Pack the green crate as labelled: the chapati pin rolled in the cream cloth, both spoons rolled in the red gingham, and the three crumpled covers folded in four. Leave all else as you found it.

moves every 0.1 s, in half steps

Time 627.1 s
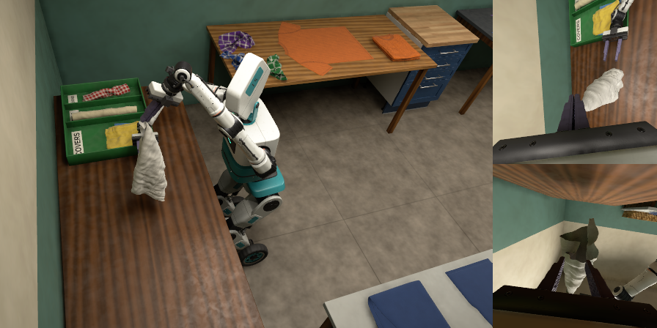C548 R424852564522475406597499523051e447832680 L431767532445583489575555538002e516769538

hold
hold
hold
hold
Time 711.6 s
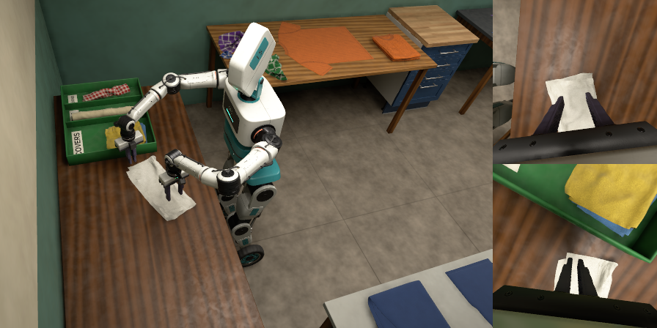C548 R399891585501600500577499563009e444804642 L461877525499600500422500437054e517788480

R492536500500500500494
R491542499
R491538499
R496526499
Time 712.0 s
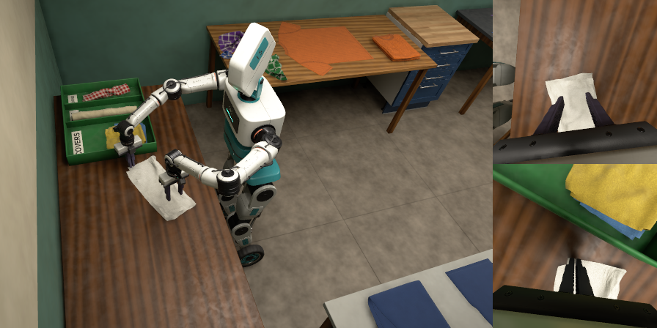C548 R398900585501600500577499563005e446810638 L461877525499600500422500437054e517788480

R498514501
R498510501
R500510500
R500510500
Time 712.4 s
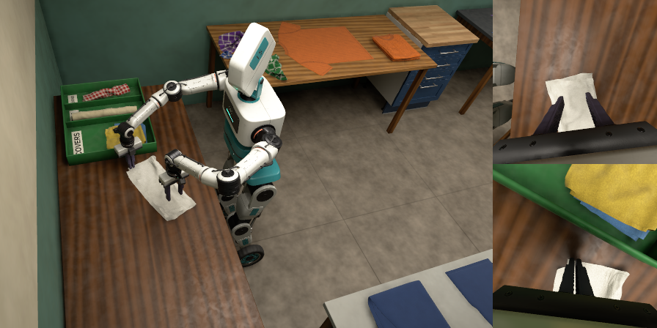C548 R398902585501600500577499563005e446812637 L461877525499600500422500437054e517788480

R500510500
R496506495501500502497
R491504492
R489504491500500500500
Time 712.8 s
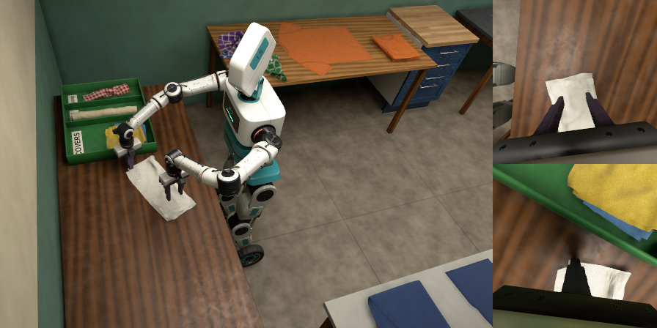C548 R396902584500600500577500563000e447813635 L461877525499600500422500437054e517788480

R489504491500500500507
R491504490
R491504490
R495504491
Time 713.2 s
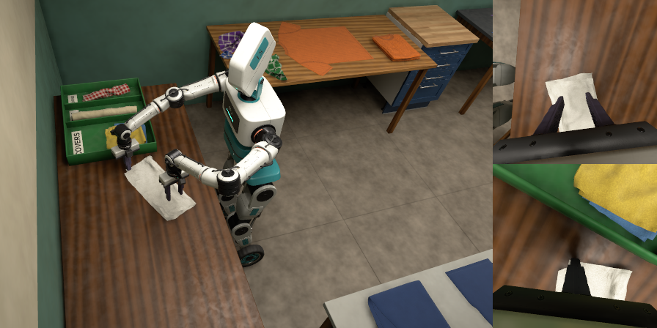C548 R394902582500600500577500563003e450815628 L461877525499600500422500437054e517788480

R497504490
R496504489
R498502488
R500494494
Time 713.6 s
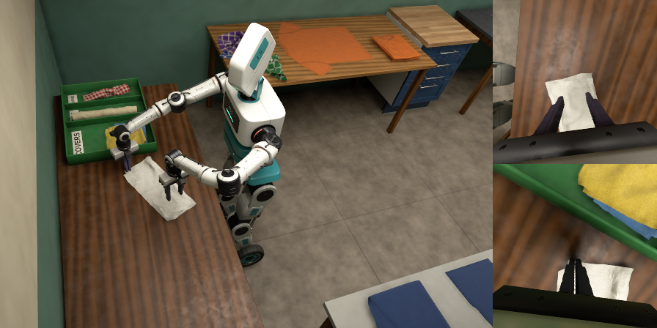C548 R394902580500600500577500563004e453816622 L461877524499600500422500437054e517788480

R502482499500500500518
R511468501
R523458501e467450562
R532454503500500500518
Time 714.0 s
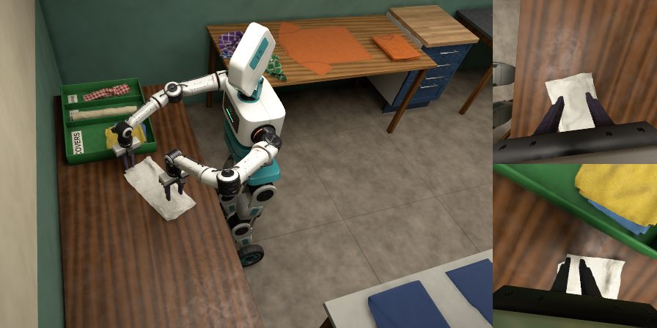C548 R397895580500600500577500563032e448809631 L461877525499600500422500437054e517788480

R540448502
R542444502499500498500
R528464502
R511488501
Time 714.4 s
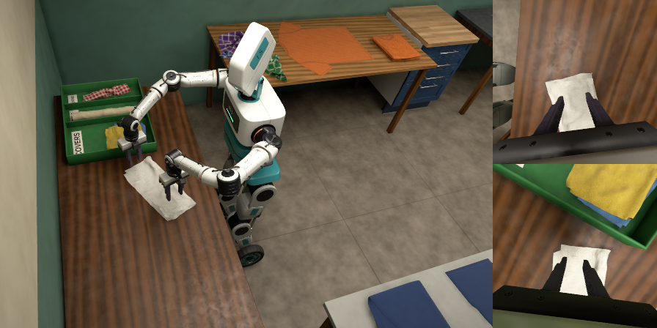C548 R404886581499600500578500563040e444800641 L461877525499600500422500437054e517788480

R502500499
hold
hold
hold
R489518476494500506488 L488530489500500500489
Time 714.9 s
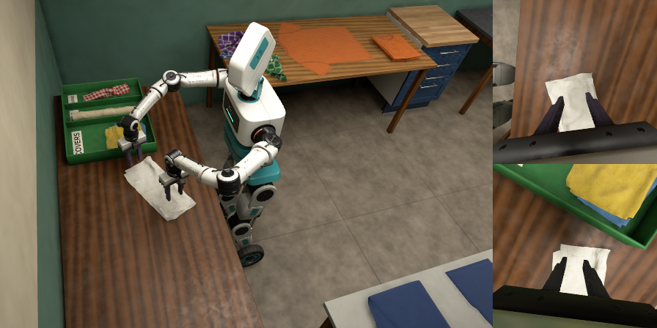C548 R404886580500600500577500563040e444800641 L461877525499600500422500437054e517788480

R476534455488500514476 L478558477500500500478
R471540446487500519500 L474568470e482530510
R472538448487500519469 L476566470500500500468
R472536450484500517500 L477564472
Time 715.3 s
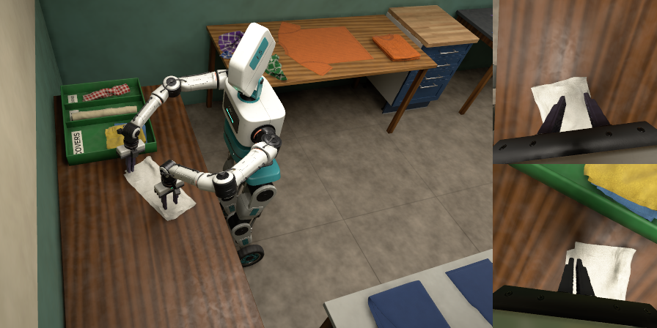C548 R399894570488599491577515562005e446806636 L455891519500600500422500437035e514794481

R475534451486500517500 L478562475
R485528471491500511500 L485544486
R495518491 L494522495
R498512501 L500510500
